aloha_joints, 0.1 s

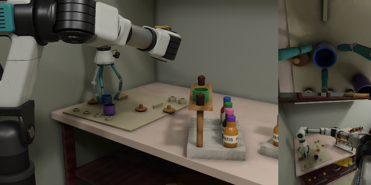R joints 70 37 -66 82 -109 97 12, 584 -154 41, 0 0 -100, -88 -48 0, 62, tips 0 -37 199, 33 18 199, -32 19 200. Torso joints 370. Base. Camera -901 -482 467, 96 12 -26, 12 -99 -3
[1.217, 0.642, -1.154, 1.437, -1.899, 1.700, 0.204, 0.35, 0.000, -0.037, 0.199, 0.033, 0.018, 0.199, -0.032, 0.019, 0.200, 0.370, 0.000, 0.000, 0.000]

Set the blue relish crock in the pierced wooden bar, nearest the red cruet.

[1.216, 0.643, -1.154, 1.438, -1.899, 1.699, 0.204, 0.30, 0.000, -0.033, 0.199, 0.029, 0.016, 0.199, -0.028, 0.016, 0.200, 0.370, 0.000, 0.000, 0.000]
